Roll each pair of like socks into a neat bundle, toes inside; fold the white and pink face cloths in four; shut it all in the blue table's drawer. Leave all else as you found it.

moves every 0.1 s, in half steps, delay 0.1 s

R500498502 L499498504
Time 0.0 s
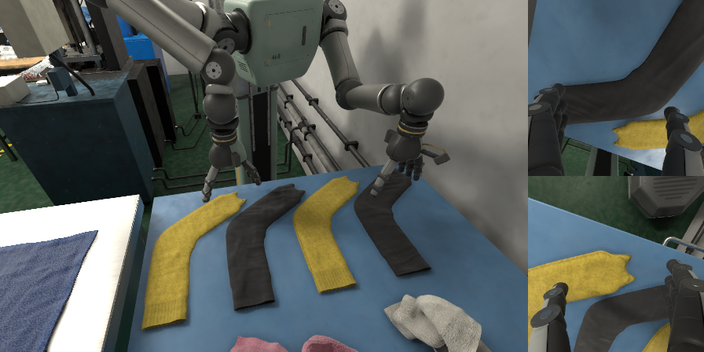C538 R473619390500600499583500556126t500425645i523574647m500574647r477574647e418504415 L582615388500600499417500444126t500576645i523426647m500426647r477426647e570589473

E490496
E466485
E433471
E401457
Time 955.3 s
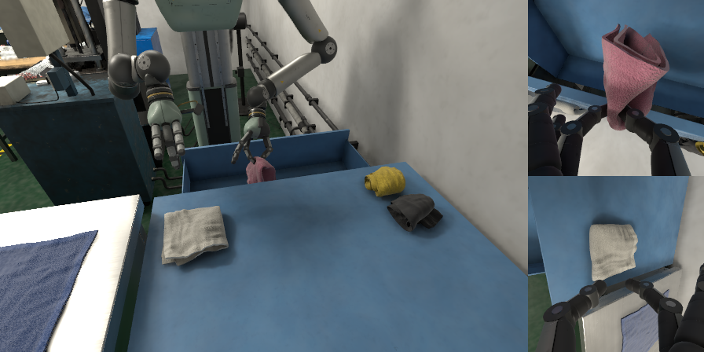C538 R443593384520579442526438425024t500478645i523602629m500520646r477603629e378578477 L490631438499562422596522516002t500510644i523422645m500491646r477422645e555567532

hold
hold
L503492503505508497500
L510484503509516496500
L514480502511520497500
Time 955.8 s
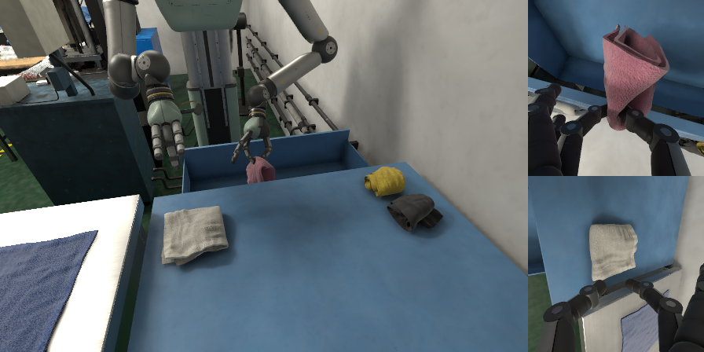C538 R443593384520579442526438425024t500478645i523602629m500520646r477603629e378578477 L490630438497564424597520513002t500510644i523422645m500491646r477422645e559564532

L514482502511520497500
L512482503511520497500
L512480503511520497500
L512480503511520497500
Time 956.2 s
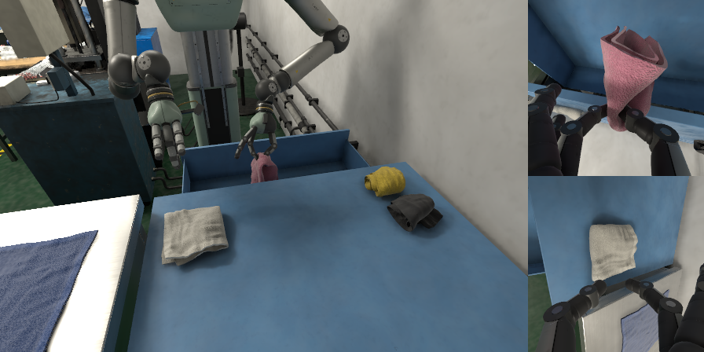C538 R443593384520579442526438425024t500478645i523602629m500520646r477603629e378578477 L493626438488571430599517500002t500510644i523422645m500491646r477422645e568555531

L512482503511522497500
L512482501511522497500
L512482503511520497500
L512484503511520497500
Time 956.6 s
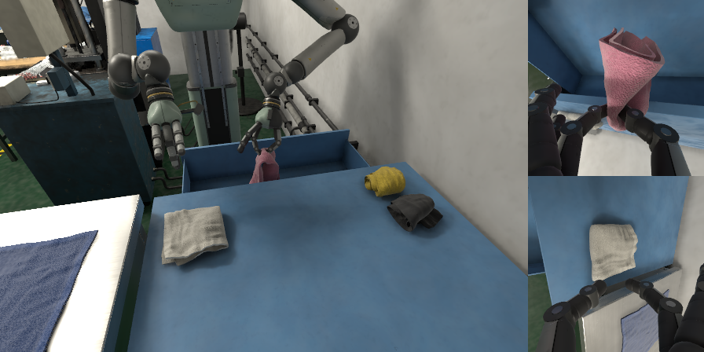C538 R443593384520579442526438425024t500478645i523602629m500520646r477603629e378578477 L496623438480576438598515487002t500510643i523422645m500491646r477422645e573547528

L512482503512522495500
L512484503514522495500
L512482501511520497500
L512484503509520496500
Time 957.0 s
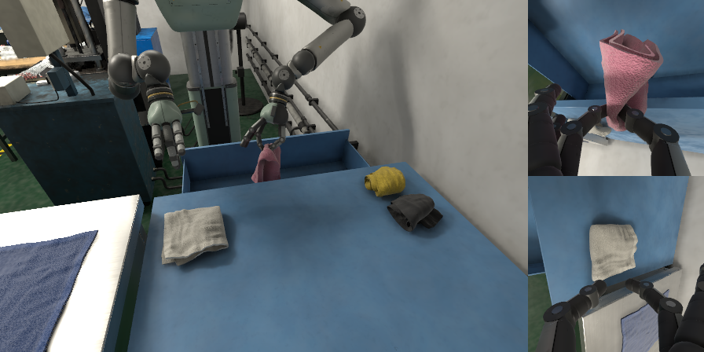C538 R443593384520579442526438425024t500478645i523602629m500520646r477603629e378578477 L499619439473582449595514473001t500510643i523422645m500491646r477422645e576541524

L512486501508520494500
L515486500504522493500
L515488500502522492500
L515490500502522492500
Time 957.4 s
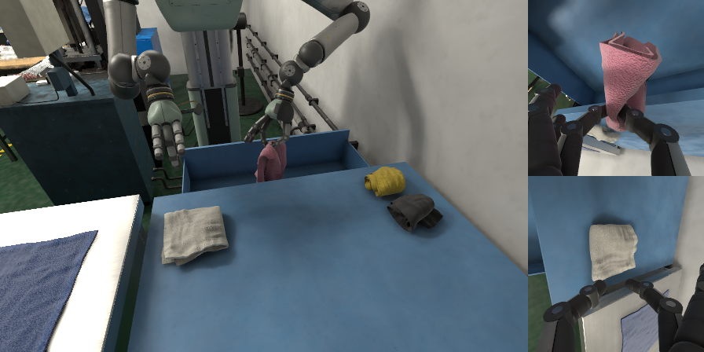C538 R443593384520579442526438425024t500478645i523602629m500520646r477603629e378578477 L502617439470585457591512459001t500510643i523422645m500491646r477422645e578538522

L513488497502522492500
L513488497502522492500
L513488499502522492500
L513488499503522490500
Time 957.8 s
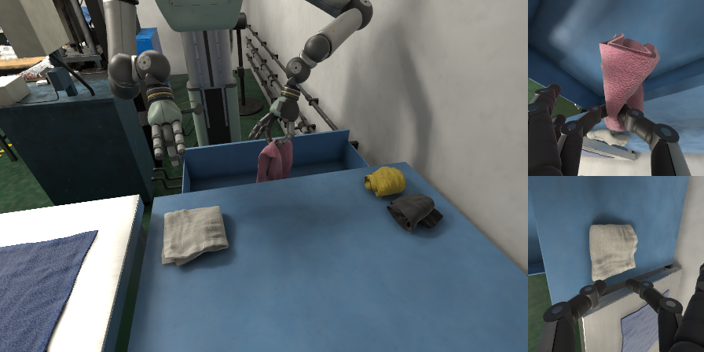C538 R443593384520579442526438425024t500478645i523602629m500520646r477603629e378578477 L506615439468587463583507445001t500510643i523422645m500492646r477422645e578535519

L515488500503522490500
L513488499502522492500
L515488500502522492500
L515488498502522492500
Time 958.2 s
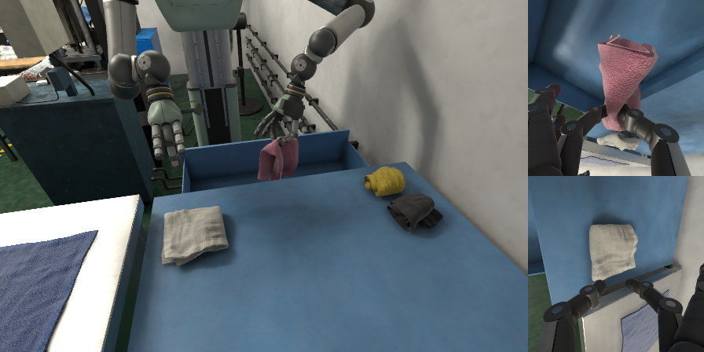C538 R443593384520579442526438425024t500478645i523602629m500520646r477603629e378578477 L509613438468590470574504432001t500510643i523422645m500492646r477422645e579533516

L513488497502522492500
L513488499502522492500
L513488499502522492500
L510492494500522492500
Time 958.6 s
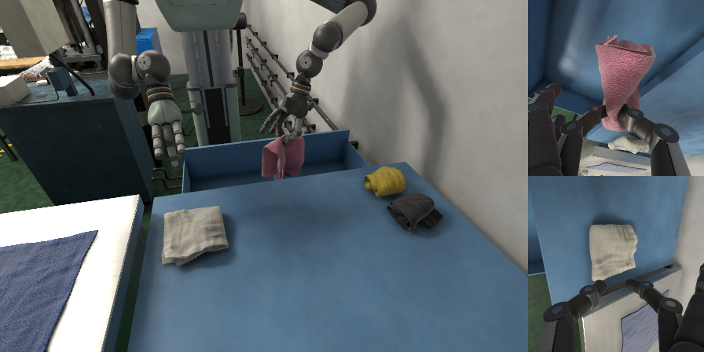C538 R443593384520579442526438425024t500478645i523602629m500520646r477603629e378578477 L512610438469592477561501421001t500510643i523422645m500492646r477422645e578531513

L509496488500522492500
L510496486500522494500
L510496486500522494500
L509496488498522493500
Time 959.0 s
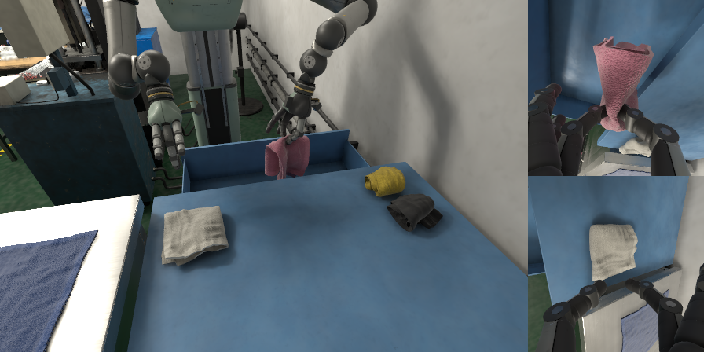C538 R443593384520579442526438425024t500478645i523602629m500520646r477603629e378578477 L515610435470594482548498412000t500510643i523422645m500492646r477422645e577531508

L509496488498522493500
L509496488498522491500
L510496486498522491500
L510498486500522494500e492490475
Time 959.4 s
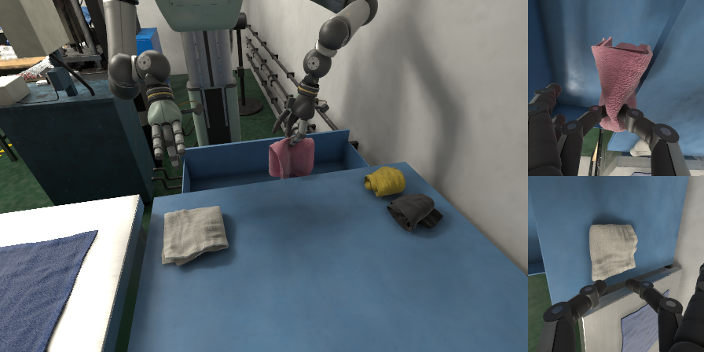C538 R443593384520579442526438425024t500478645i523602629m500520646r477603629e378578477 L518609432473595485532495405000t500510643i523422645m500492646r477422645e575530504

L509496488500520494500
L504496493499512496500
hold
hold
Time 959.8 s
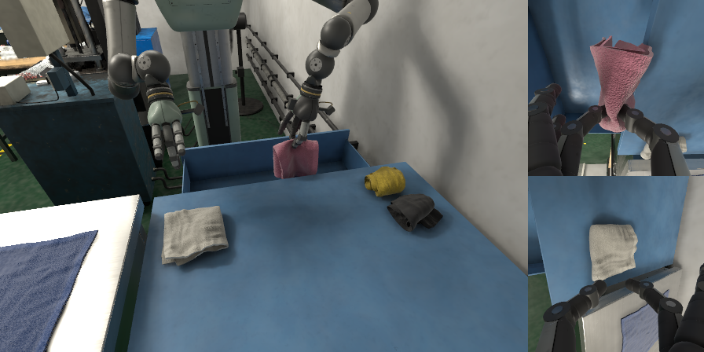C538 R443593384520579442526438425024t500478645i523602629m500520646r477603629e378578477 L520609430474596488521494402000t500510643i523422645m500492646r477422645e575529501

hold
hold
hold
hold
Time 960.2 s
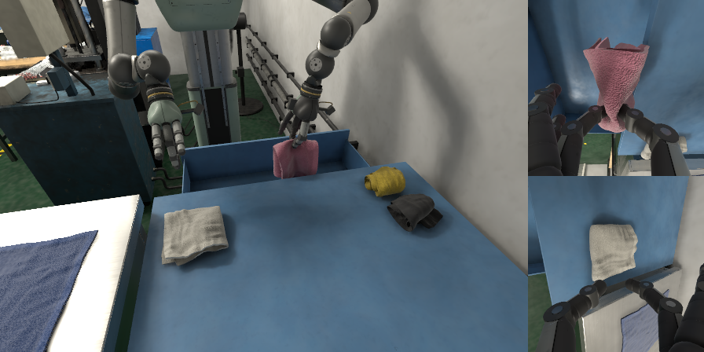C538 R443593384520579442526438425024t500478645i523602629m500520646r477603629e378578477 L520609430474596488521494402000t500510643i523422645m500492646r477422645e575529501

hold
hold
hold
L498498501500502500500
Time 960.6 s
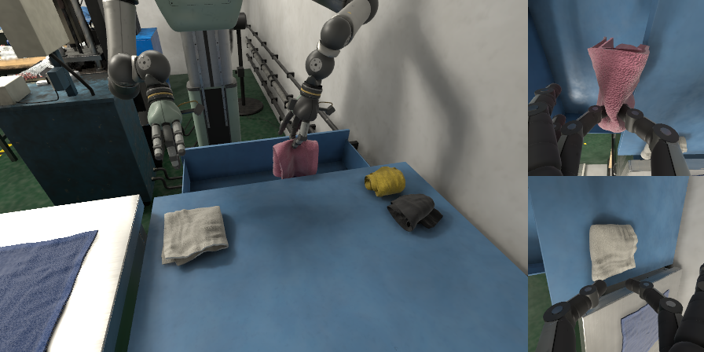C538 R443593384520579442526438425024t500478645i523602629m500520646r477603629e378578477 L520609430474596488521494402000t500510643i523422645m500492646r477422645e575529501

hold
hold
hold
hold
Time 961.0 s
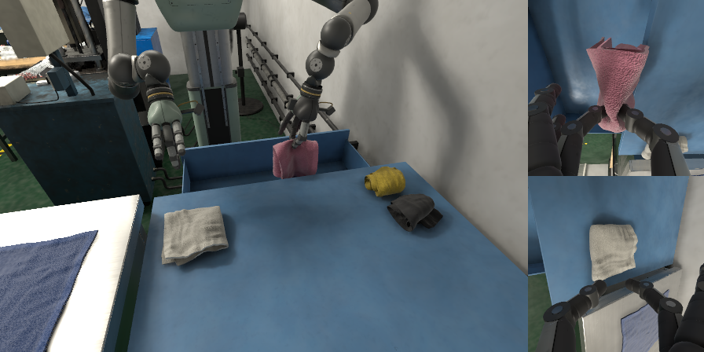C538 R443593384520579442526438425024t500478645i523602629m500520646r477603629e378578477 L519609430474596488521494402000t500510643i523422645m500492646r477422645e574529501

hold
hold
hold
hold
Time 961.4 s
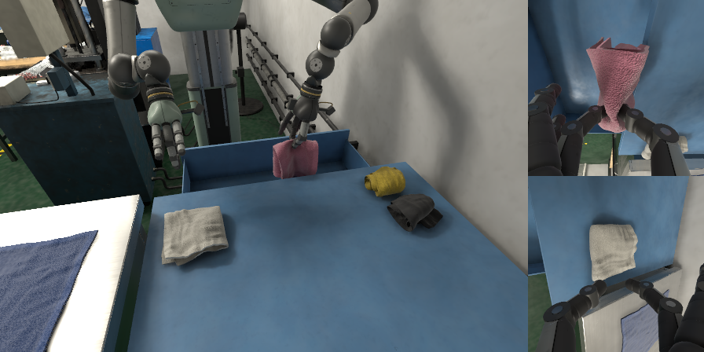C538 R443593384520579442526438425024t500478645i523602629m500520646r477603629e378578477 L519609430474596488521494402000t500510643i523422645m500492646r477422645e574529501

L500486500506500502500
L501476498513500506500e493482473
L499470496515500506500e491478466
L499470498515500506500e489478464
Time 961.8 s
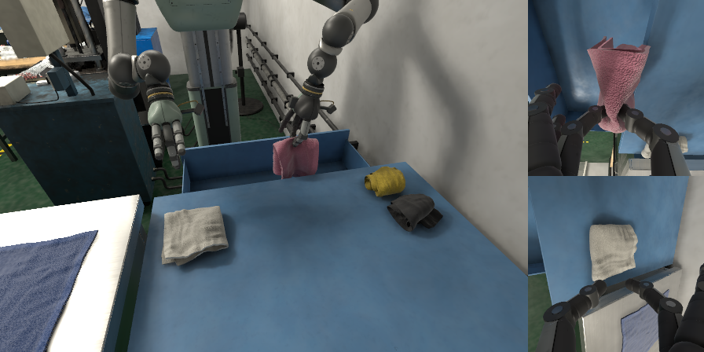C538 R443593384520579442526438425024t500478645i523602629m500520646r477603629e378578477 L520606430472596494521500402000t500510643i523422645m500492646r477422645e574526497

L499470498517500507500e487478463
L499470496517500505500e485476465
L500474494515500504500e481478462
L501476490515500506500e479478457
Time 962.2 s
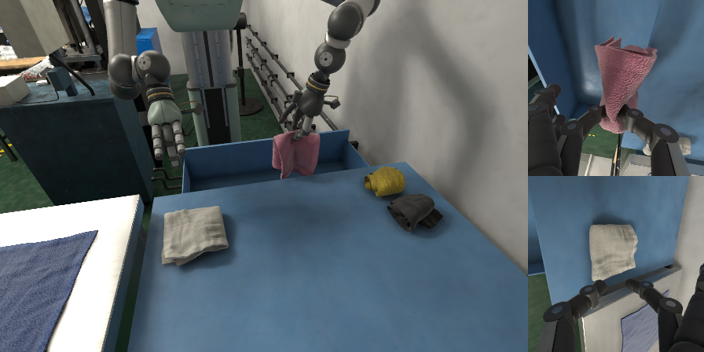C538 R443593384520579442526438425024t500478645i523602629m500520646r477603629e378578477 L520600429467594505521513403000t500510643i523422645m500492646r477422645e571521490

L499480487517500507500e475472454
L500480484517500507500e471464453
L500480484515500506500e470460450
L502482484515500504500e464460451
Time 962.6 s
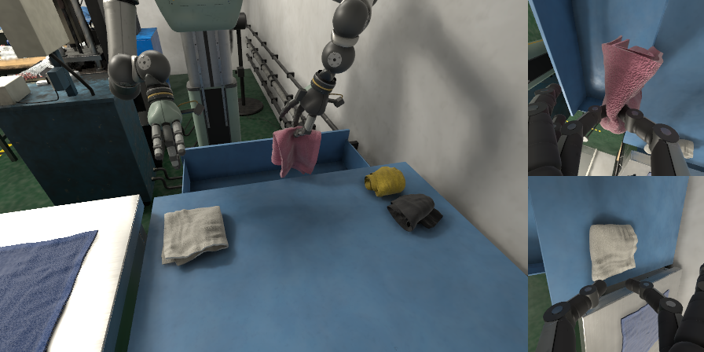C538 R443593384520579442526438425024t500478645i523602629m500520646r477603629e378578477 L520596425463591517520526405000t500509643i523422645m500492646r477422645e566513481

L503486482515500504500e455462444
L503486480514500504500e451466445
L502492476510500503500e447474450
L503498474508500502500e441482451
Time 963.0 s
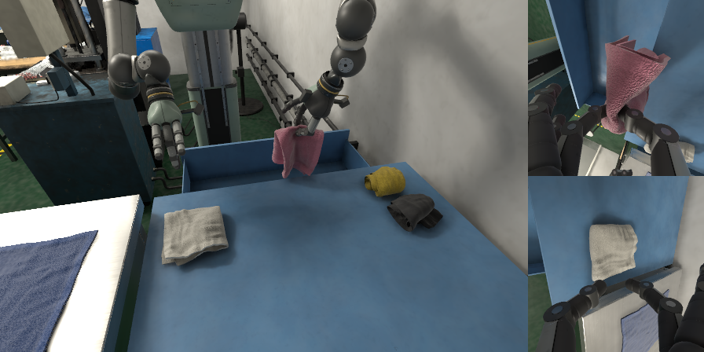C538 R443593384520579442526438425024t500478645i523602629m500520646r477603629e378578477 L521593421460588526519536409000t500509643i523422645m500491646r477422645e557506471

L505500474508500500500e429484447
L504500476506500500500e427492449
Re499496496 L500498484e447498467
Le477504485
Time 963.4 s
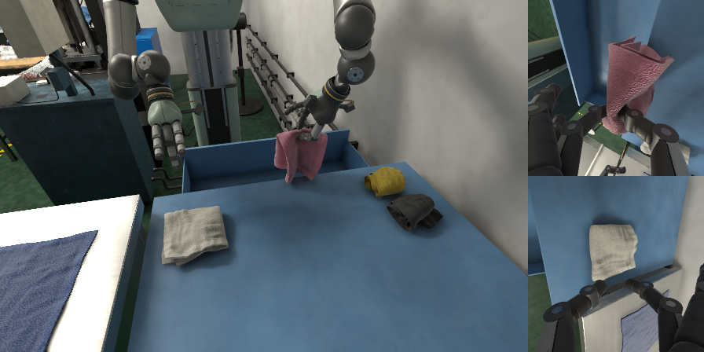C538 R443593384520579442526438425024t500478645i523602629m500520646r477603629e378578477 L523594415459586530519541411000t500509643i523422645m500491646r477422645e545504462

L498498506500500500500
hold
hold
hold
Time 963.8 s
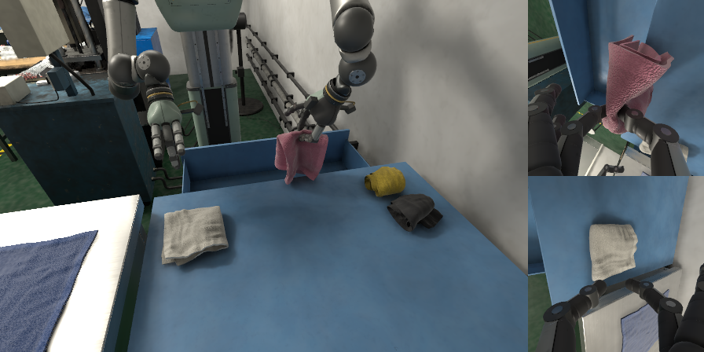C538 R443593384520579442526438426024t500478645i523602629m500520646r477603629e378578477 L523594415459586530519541411000t500509643i523422645m500491646r477422645e545504462

hold
L496498505
L496496507
hold
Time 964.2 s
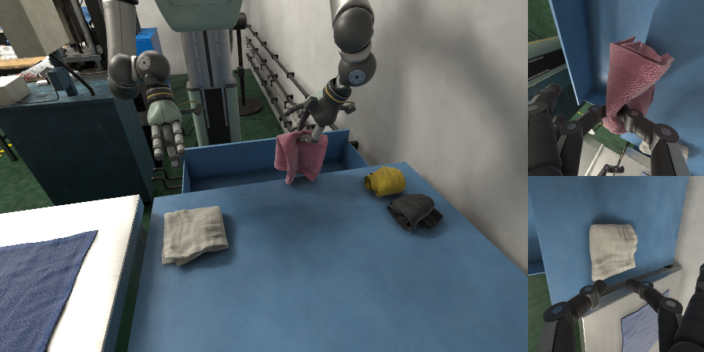C538 R443593384520579442526438425024t500478645i523602629m500520646r477603629e378578477 L522594415459586531519541411000t500509643i523422645m500491646r477422645e546504462

hold
hold
hold
hold
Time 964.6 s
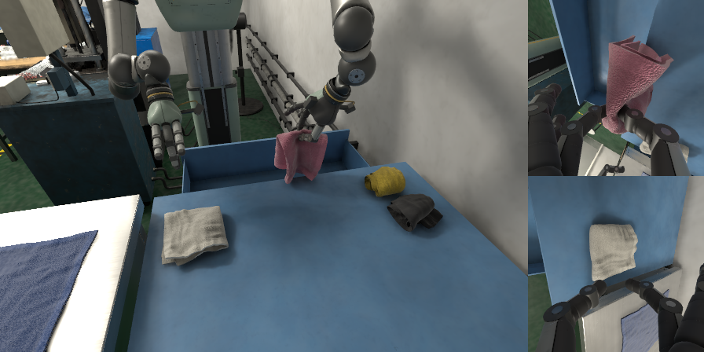C538 R443593384520579442526438425024t500478645i523602629m500520646r477603629e378578477 L522593415459586530519541411000t500509643i523422645m500491646r477422645e546504462

hold
hold
hold
hold
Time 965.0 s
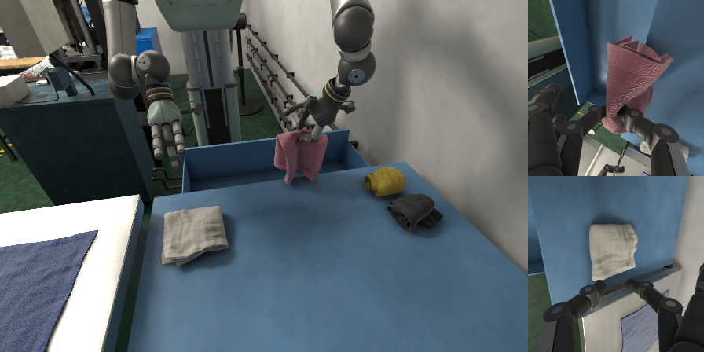C538 R443593384520579442526438425024t500478645i523602629m500520646r477603629e378578477 L522593415459586531519541411000t500509643i523422645m500491646r477422645e546504462

hold
hold
hold
hold
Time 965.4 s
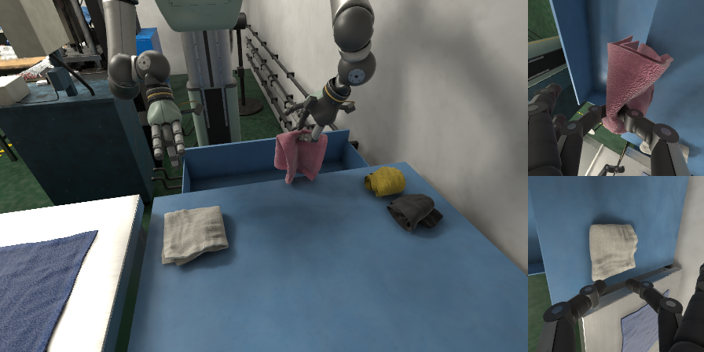C538 R443593384520579442526438425024t500478645i523602629m500520646r477603629e378578477 L522593415459586530519541411000t500509643i523422645m500491646r477422645e546504462

hold
hold
hold
L499506498498500499500
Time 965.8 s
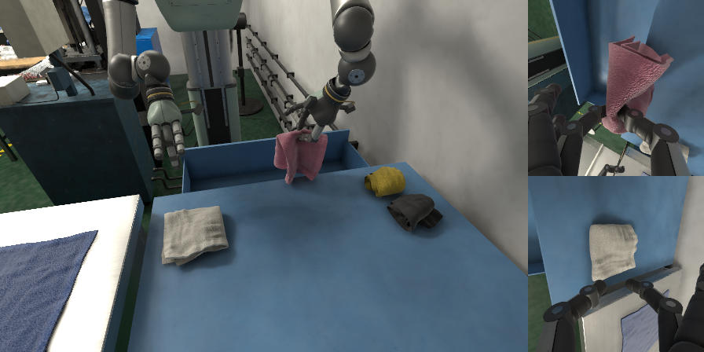C538 R443593384520579442526438425024t500478645i523602629m500520646r477603629e378578477 L522593415459586530519541411000t500509643i523422645m500491646r477422645e546504462

L501514490496500499500e482502491
Re501498496 L501518488496500499500e484504491
L501518490494500498500e486506492
L501520490e480508490
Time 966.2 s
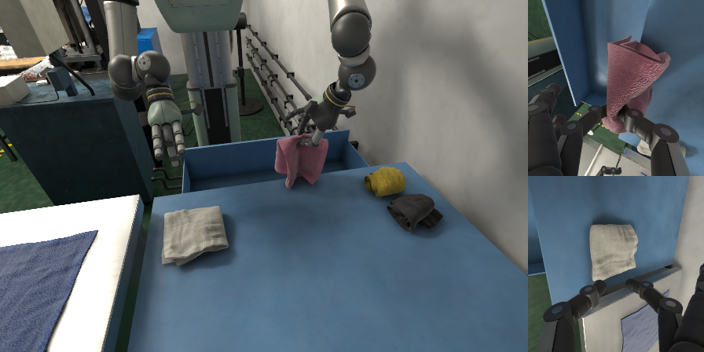C538 R443593384520579442526438425024t500478645i523602629m500520646r477603629e379578477 L523597412459587528519538410000t500509643i523422645m500491646r477422645e544504461

Re499498496 L500522492496500499500e480514490
L500518492494500498500
L500520492
L500522492494500498500
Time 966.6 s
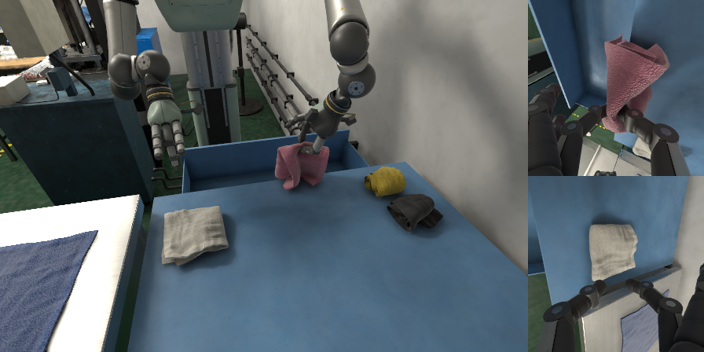C538 R443593384520579442526438425024t500478645i523602629m500520646r477603629e378578477 L523602409460588525519535408000t500509643i523422645m500491646r477422645e541507460

L501518490490500497500
L502520492490500497500
L503522490490498497500
L501520490491500495500
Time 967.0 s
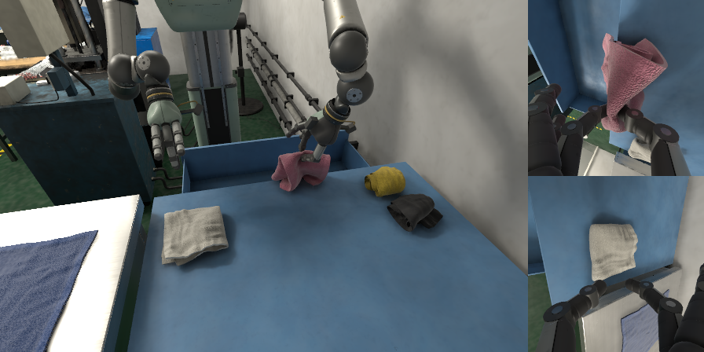C538 R443593384520579442526438425024t500478645i523602629m500520646r477603629e379578477 L524607406461590520520530406000t500509643i523422645m500491646r477422645e543510461

L499518489491500495500
L498520491492500498500
L501520490490500497500
L503518490490500497500
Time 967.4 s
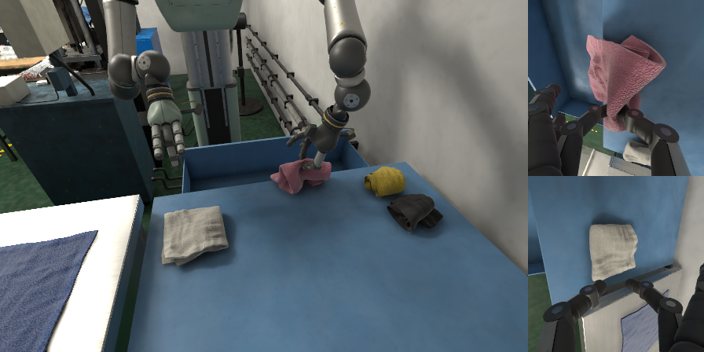C538 R443593384520579442526438425024t500478645i523602629m500520646r477603629e379578477 L524612403463592515520523405000t500509643i523422645m500492646r477422645e543512462

L503518490491500495500
L501520490491500495500
L499520487490500497500
L501518488490500497500
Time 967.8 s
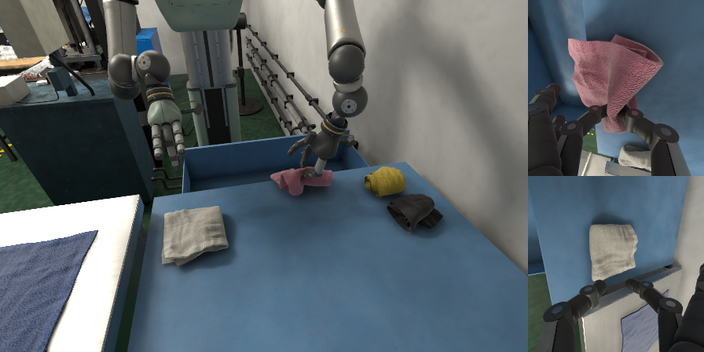C538 R443593384520579442526438425024t500478645i523602629m500520646r477603629e379578477 L525616400466594509521516404000t500509643i523422645m500492646r477422645e544515462

L501518490491500495500
L499510496492500498500
L499502502
hold
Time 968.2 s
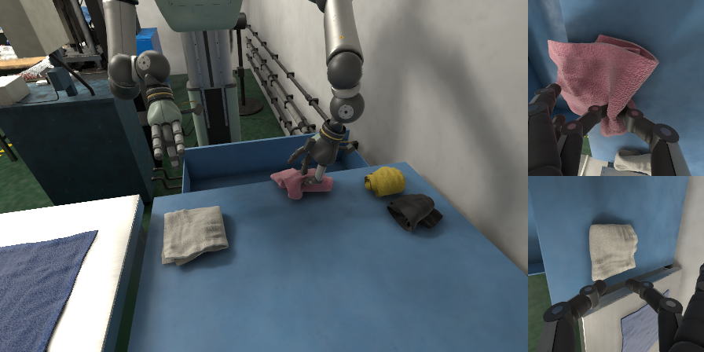C538 R443593384520579442526438425024t500478645i523602629m500520646r477603629e379578477 L526620397467594503521511403000t500509643i523422645m500492646r477422645e545516463

hold
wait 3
L499496502
hold
L499498502
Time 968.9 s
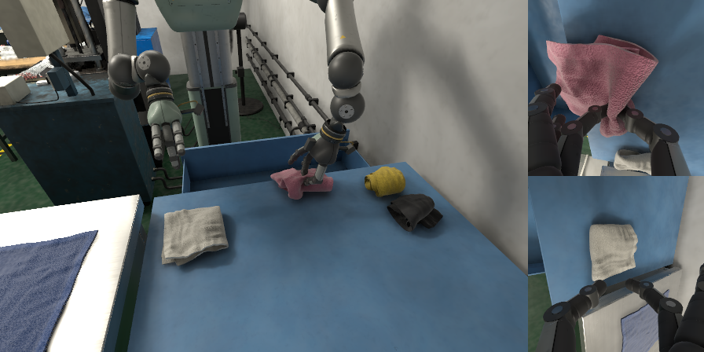C538 R443593384520579442526438425024t500478645i523602629m500520646r477603629e379578477 L526620397467594503521511403000t500509643i523422645m500492646r477422645e545516463

hold
L499498504
hold
R502500509496496499500t500497500m500503500
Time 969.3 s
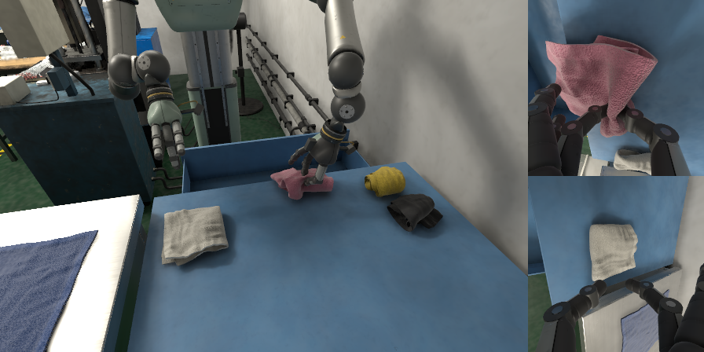C538 R443593384520579442526438425024t500478645i523602629m500520646r477603629e379578477 L526620397467594503521511403000t500509643i523422645m500492646r477422645e545516463

R510504524491490495500
R515508535487486494500
R517508538485486494500
R519508538486484492500
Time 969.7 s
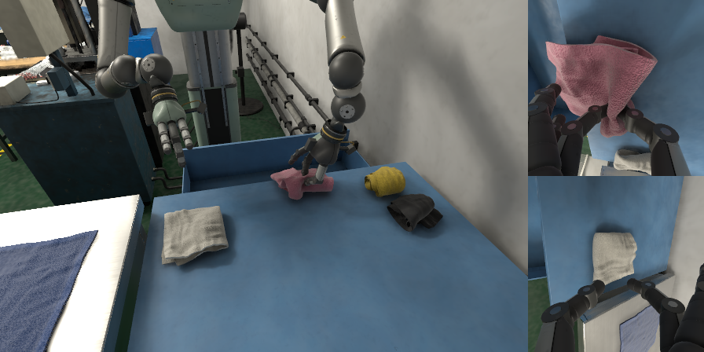C538 R446595390528573437530432433030t500476645i523602629m500523646r477603629e362575477 L526620397467594503521511403000t500509643i523422645m500492646r477422645e545516463

R519510538486484492500
R521514537488486492500
R527516537488488492500
R532518536488490492500
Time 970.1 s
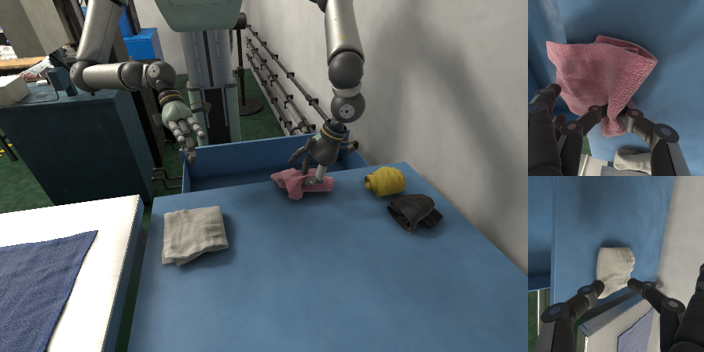C538 R451598397538565434532424443030t500475645i523602629m500523646r477603629e349570477 L526620397467594503521511403000t500509643i523422645m500492646r477422645e545516463

R532520536488490492500
R530520535488490491500
R529520537488492491500
R527520537489492493500
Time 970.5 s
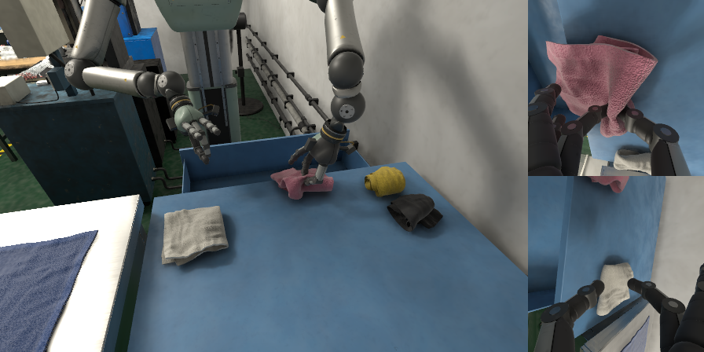C538 R459603405547557432531418453030t500475645i523602629m500523646r477603629e347570479 L526620397467594503521511403000t500509643i523422645m500492646r477422645e545516463

R530522535489492493500e508508508
R530522533488492492500
R530520535488490492500
R531520538489490493500
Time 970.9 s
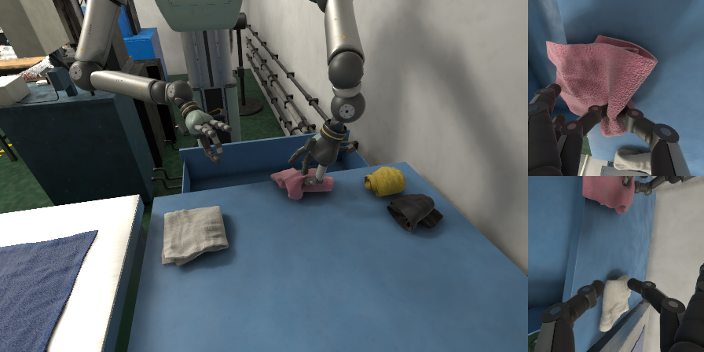C538 R465608412554548431530413462030t500475645i523602629m500523646r477603629e349572481 L526620397467594503521511403000t500509643i523422645m500492646r477422645e544516463

R532520536490492491500
R534522534490492491500
R535522530491492493500
R536522527491494493500
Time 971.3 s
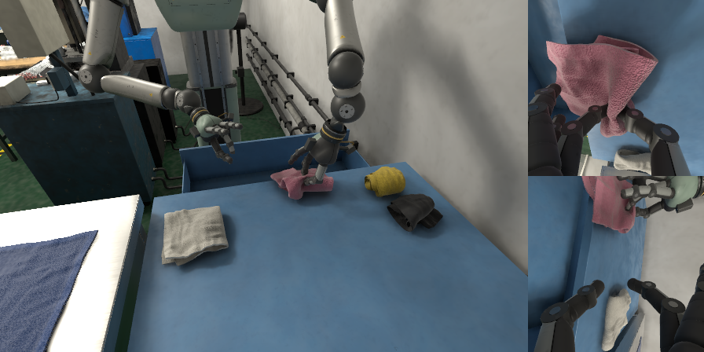C538 R473612419561540432527408470030t500475645i523602629m500523646r477603629e354575485 L526620397467594503521511403000t500509643i523422645m500492646r477422645e544516463

R536520527492494492500
R538520527494494492500
R536522527493494494500
R536522527493494494500e532512503
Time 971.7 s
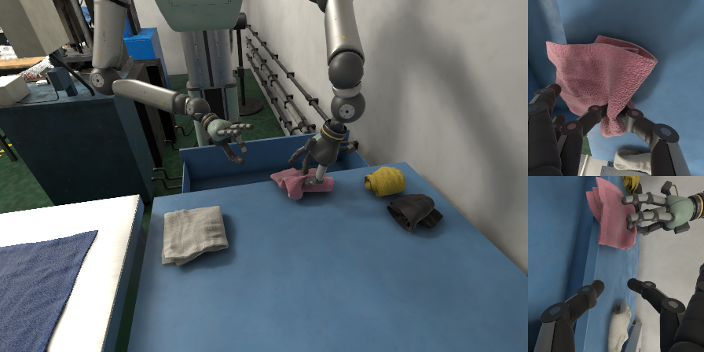C538 R482617424566533433523406476030t500475645i523602629m500523646r477603629e360579488 L526620397467594503521511403000t500509643i523422645m500492646r477422645e544516463

R538522527494494492500
R537520525492494492500
R538522529491494493500
R538522529493494494500
